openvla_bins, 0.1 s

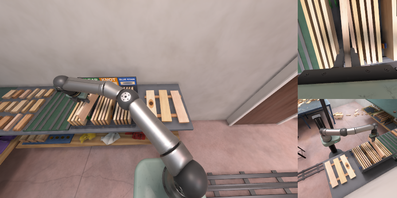R -446 17 719, -2 45 89, 100 7 -1, 15. Base. Camera 738, 0 -67 -74

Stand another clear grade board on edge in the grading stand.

119 131 138 130 121 126 0 128 128 128
